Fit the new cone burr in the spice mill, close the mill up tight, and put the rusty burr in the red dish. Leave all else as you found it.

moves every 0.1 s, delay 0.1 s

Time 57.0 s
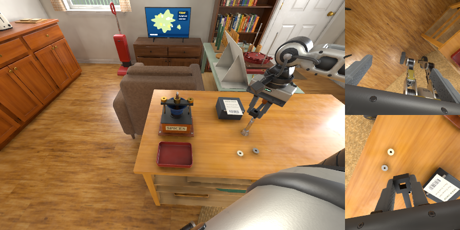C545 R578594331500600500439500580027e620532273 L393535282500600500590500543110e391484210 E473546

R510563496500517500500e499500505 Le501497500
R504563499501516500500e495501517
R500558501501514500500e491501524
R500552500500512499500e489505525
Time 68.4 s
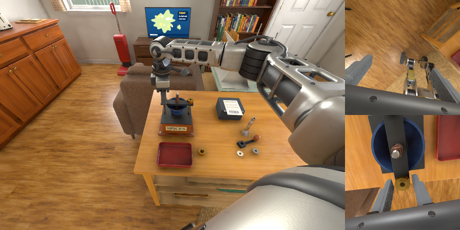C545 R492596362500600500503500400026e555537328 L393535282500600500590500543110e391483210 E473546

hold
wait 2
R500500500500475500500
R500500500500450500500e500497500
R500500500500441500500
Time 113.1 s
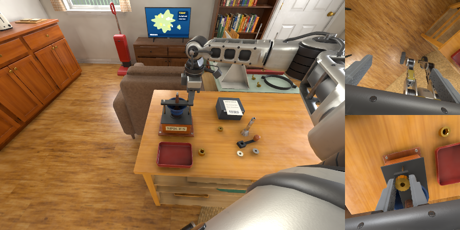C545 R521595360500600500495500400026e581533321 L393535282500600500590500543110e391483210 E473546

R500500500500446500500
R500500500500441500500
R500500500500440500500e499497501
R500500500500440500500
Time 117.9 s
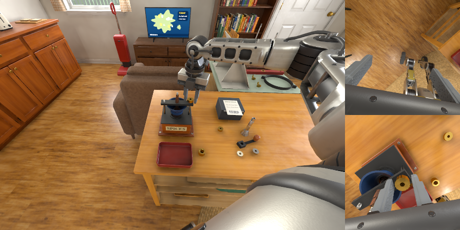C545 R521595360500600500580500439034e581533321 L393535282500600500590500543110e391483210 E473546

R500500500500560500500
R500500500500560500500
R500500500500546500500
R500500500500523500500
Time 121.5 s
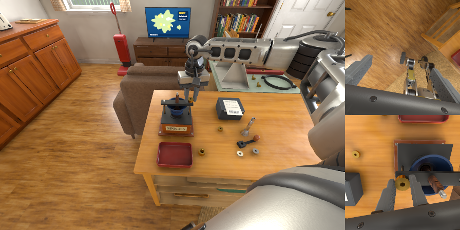C545 R521594360500600500407500462026e581533321 L393535282500600500590500543110e391483210 E473546

R500500500500487500500
hold
R500500500500504500500
R500500500500525500500
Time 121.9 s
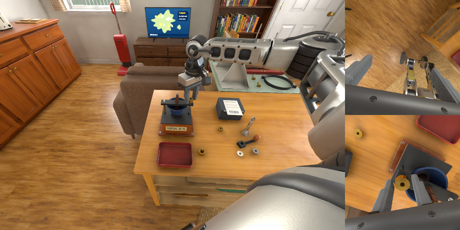C545 R521594360500600500417500444034e581533321 L393535282500600500590500543110e391483210 E473546

R500500500500548500500
R500500500500558500500e501496500
R500500500500560500500
R500500500500560500500
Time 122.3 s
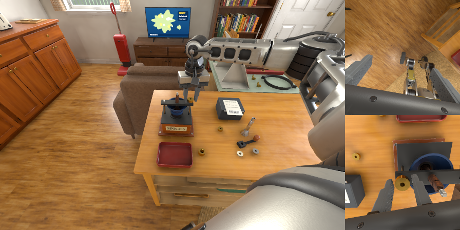C545 R521595360500600500400500510034e581532321 L393535282500600500590500543110e391483210 E473546

R500500500500560500500
R500500500500560500500
R500500500500560500500
R500500500500560500500
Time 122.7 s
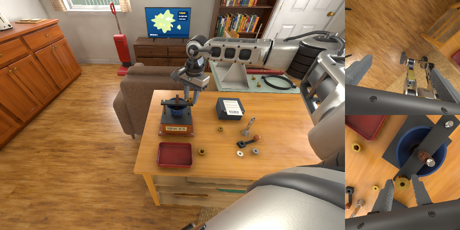C545 R521595360500600500445500584034e581533321 L393535282500600500590500543110e391483210 E473546

R500500500500560500500
R500500500500560500500e499497501
R500500500500560500500
R500500500500560500500
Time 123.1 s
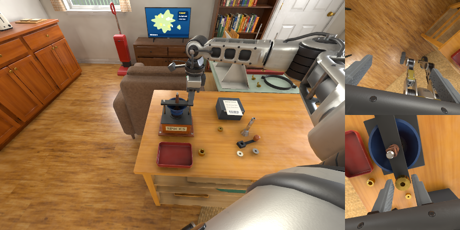C545 R521595360500600500531500595034e581533321 L393535282500600500590500543110e391483210 E473546

R500500500500560500500
R500500500500560500500
R500500500500560499500
R500500500500560499500e500499500
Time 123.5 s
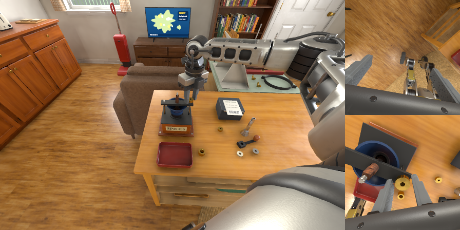C545 R521595360500600500594500535034e581534321 L393535282500600500590500543110e391483210 E473546

R500500500500559500500
R500500500500559500500
R500500500500560500500
R500500500500560500500e501497500
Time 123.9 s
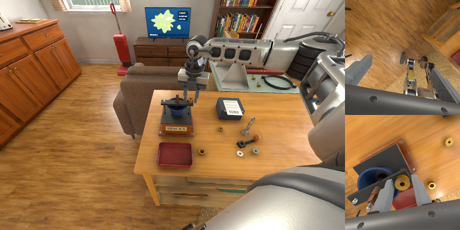C545 R521595360500600500586500449034e581534321 L393535282500600500590500543110e391483210 E473546

R500500500500560500500
R500500500500560500500
R500500500500556500487
R500500500500535500500
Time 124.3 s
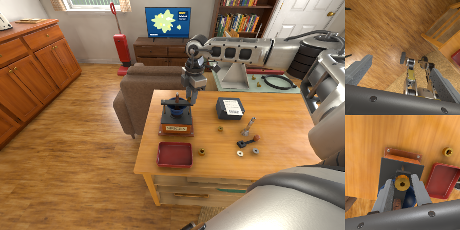C545 R521594360500600500515500401034e581533321 L393535282500600500590500543110e391483210 E473546

R500500500500513500500
hold
R500500500500496500500
R500500500500475500494
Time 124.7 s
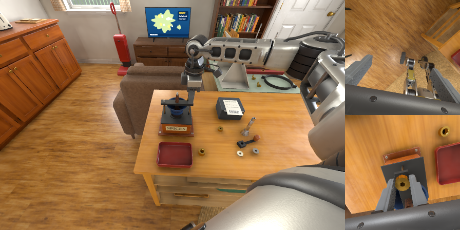C545 R521594360500600500494500400026e581533321 L393535282500600500590500543110e391483210 E473546

R500500500500452500500
R500500500500442500500e500498500
R500500500500441500500
R500500500500440500500
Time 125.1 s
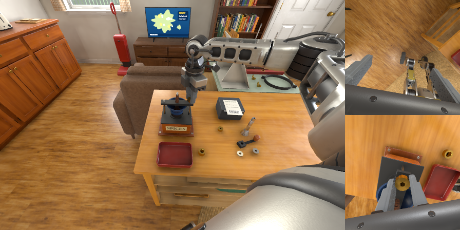C545 R521595360500600500559500419026e581533321 L393535282500600500590500543110e391483210 E473546

R500500500500440500500
R500500500500440500500
R500500500500440500500e501497500
R500500500500440500500
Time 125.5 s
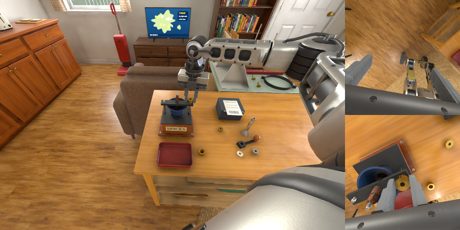C545 R521595361500600500600500495026e581533321 L393535282500600500590500543110e391484210 E473546

R500500500500440500500
R500500500500440500500
R500500500500440500500
R500500500500440500500
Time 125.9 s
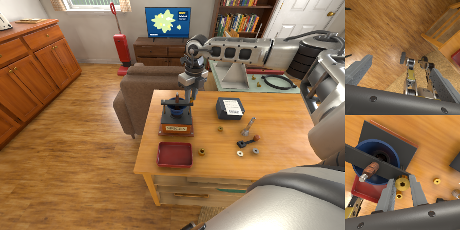C545 R521594361500600500566500575026e581533321 L393535282500600500590500543110e391483210 E473546

R500500500500440500500e499497501
R500500500500440500500
R500500500500440500500
R500500500500440500500
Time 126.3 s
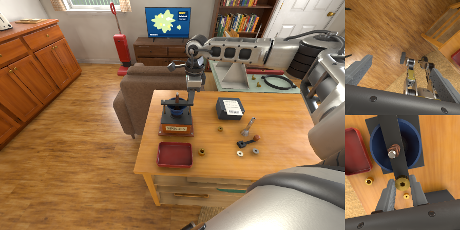C545 R521594361500600500483500599026e581533321 L393535282500600500590500543110e391483210 E473546

R500500500500440500500
R500500500500440500500
R500500500500440500500e499497501
R500500500500440500500
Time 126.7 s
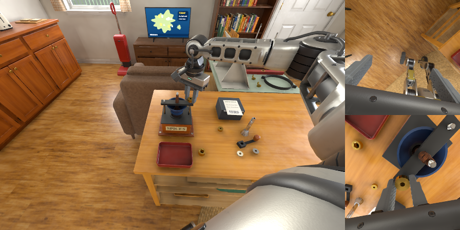C545 R521594360500600500412500548026e581533321 L393535282500600500590500543110e391483210 E473546

R500500500500440500500
R500500500500440500500
R500499500500444500500
R500498500500464500500
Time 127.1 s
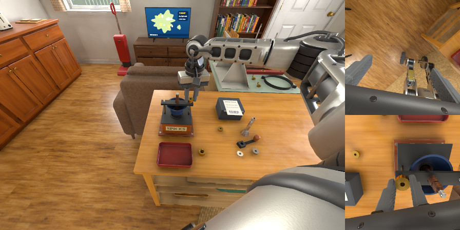C545 R521594360500600500407500462026e581533321 L393535282500600500590500543110e391483210 E473546

R500496500
hold
hold
hold
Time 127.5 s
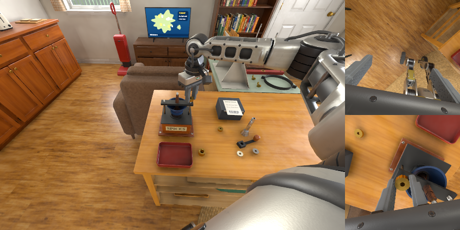C545 R521593360500600500417500444026e581533321 L393535282500600500590500543110e391483210 E473546

R500488500
R500475500
R500468500500501500500
R502468501500505499500
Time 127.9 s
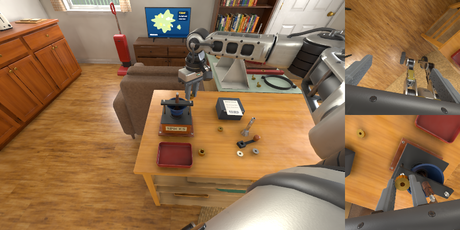C545 R521586360500600500417500444026e581530321 L393535282500600500590500543110e391483210 E473546

R511469508500519499500e501486499
R522474517500534500500
R534490526500543501500
R540509531500547500500
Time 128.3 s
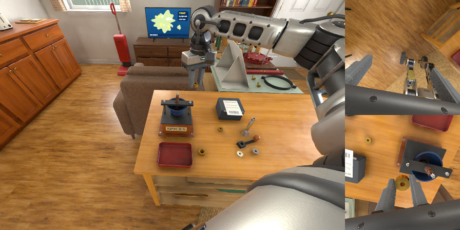C545 R527575365500600500403500477026e584527320 L393535282500600500590500543110e391483210 E473546

R533531526500549500500
R521547516500549500500
R509558507500548500500
R502564502501546499500
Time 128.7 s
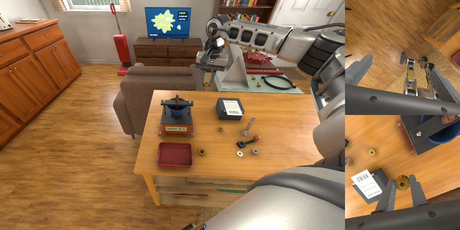C545 R540590375500600499412500548026e585533319 L393535282500600500590500543110e391483210 E473546

R500566500501545499500e493519503
R500565500501544500500
R500559500501542501500
R500554499500537501500
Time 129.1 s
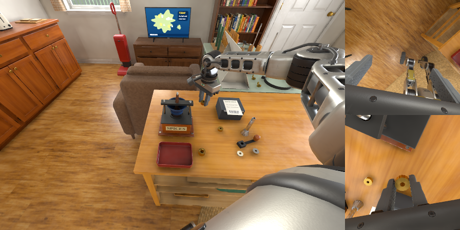C545 R540618375501600500461500592026e581542320 L393535282500600500590500543110e391483210 E473546

R500542500500526500500
R500531500501515500500
R500521500501507500500
R500514500
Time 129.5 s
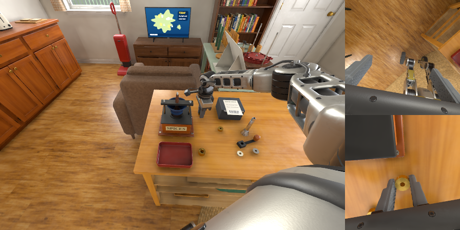C545 R540635375500600500494500600026e577549321 L393535282500600500590500543110e391483210 E473546

R499507500
hold
hold
hold
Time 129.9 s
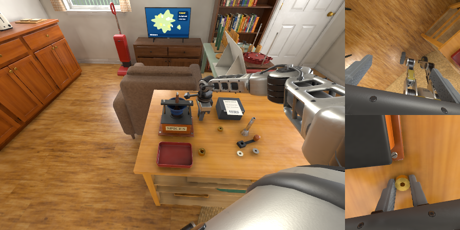C545 R540637375500600500495500600026e576550321 L393535282500600500590500543110e391483210 E473546

R500501500500500500514
hold
hold
hold
R500492499
